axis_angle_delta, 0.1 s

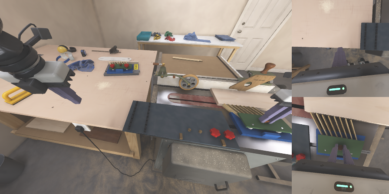R 410 -576 975, 0 0 -100, -16 -99 0, 20. L 408 260 1113, 31 0 -95, 0 -100 0, 0. Base. Head 0 44. Camera 152 0 1375, 72 0 -69, 0 -100 0

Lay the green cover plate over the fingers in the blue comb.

right position: -0.1 0.0 -0.7; gripper: 0.0
left position: 0.0 0.0 0.0; gripper: 0.0
base: 0.0 0.0 0.0
head: 0.1 0.0
